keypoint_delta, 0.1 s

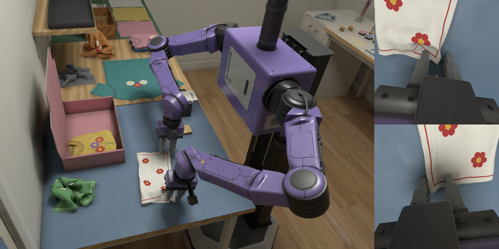R -18 869 867, -11 98 -18, -97 -15 -19, 30. L 19 870 660, -18 97 16, 97 15 19, 27. Base. Camera 896, 5 64 76, 100 -7 0

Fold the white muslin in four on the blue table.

R491474503510500502510504502 L494474498513501500504504493 B500500500
